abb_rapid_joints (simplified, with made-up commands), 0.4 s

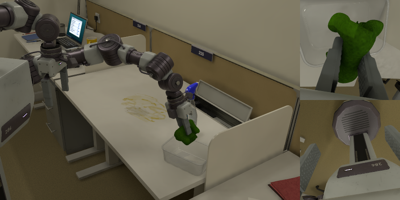R joints 157 11 -101 114 -57 59 -155, 310 -3 357, 0 0 -100, 0 -100 0, 104. L joints 108 15 -121 51 -64 18 0, 731 201 136, 32 -1 -95, 71 -66 25, 23. Torso joints 586. Camera 820 -871 842, -19 86 -46, 98 22 1
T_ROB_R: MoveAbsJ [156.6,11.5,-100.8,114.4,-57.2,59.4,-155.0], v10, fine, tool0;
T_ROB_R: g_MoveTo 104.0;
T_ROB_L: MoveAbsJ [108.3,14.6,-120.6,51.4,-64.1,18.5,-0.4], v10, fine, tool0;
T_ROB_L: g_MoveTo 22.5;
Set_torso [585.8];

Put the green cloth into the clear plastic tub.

T_ROB_R: MoveAbsJ [156.5,11.5,-100.8,114.4,-57.2,59.4,-155.0], v10, fine, tool0;
T_ROB_L: MoveAbsJ [107.3,12.6,-121.2,47.0,-62.4,18.9,-1.3], v50, fine, tool0;
T_ROB_L: g_MoveTo 13.9;
